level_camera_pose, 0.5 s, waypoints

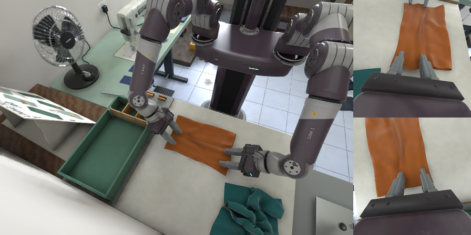R -31 625 315, 52 82 -26, -45 1 -89, 42. L 159 626 223, -66 67 34, 45 -1 89, 42. Base. Camera 657, -3 84 54, 100 4 0
R492656329552582474455501411042 L540657306434567534545499589042 B500500500

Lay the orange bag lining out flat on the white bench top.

R494645332552581474455500411042 L541646309434568534545500589042
